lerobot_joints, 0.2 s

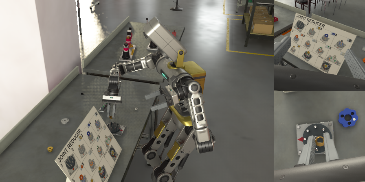R joints 65 31 -68 110 -113 75 9, 443 -4 919, 22 45 -87, 90 -44 0, 19. L joints 17 58 53 143 -101 96 18, 341 358 1210, 95 -11 -29, -14 -98 -10, 110. Torso joints 386. Base. Camera 791 1441 1951, -29 -82 -50, -95 32 2
{"right_j1.pos": 64.9, "right_j2.pos": 30.9, "right_j3.pos": -68.3, "right_j4.pos": 109.7, "right_j5.pos": -112.5, "right_j6.pos": 74.6, "right_j7.pos": 8.8, "right_grip.pos": 17, "left_j1.pos": 16.5, "left_j2.pos": 58.0, "left_j3.pos": 52.9, "left_j4.pos": 142.6, "left_j5.pos": -100.9, "left_j6.pos": 96.2, "left_j7.pos": 17.6, "left_grip.pos": 100, "t1.pos": 386.1, "forward.pos": 0.0, "left.pos": 0.0, "turn_left.pos": 0.0}

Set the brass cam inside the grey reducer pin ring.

{"right_j1.pos": 64.3, "right_j2.pos": 29.7, "right_j3.pos": -69.1, "right_j4.pos": 108.2, "right_j5.pos": -110.5, "right_j6.pos": 73.2, "right_j7.pos": 2.3, "right_grip.pos": 11, "left_j1.pos": 16.5, "left_j2.pos": 58.0, "left_j3.pos": 52.9, "left_j4.pos": 142.6, "left_j5.pos": -100.9, "left_j6.pos": 96.2, "left_j7.pos": 17.6, "left_grip.pos": 100, "t1.pos": 386.1, "forward.pos": -0.1, "left.pos": 0.0, "turn_left.pos": 0.0}
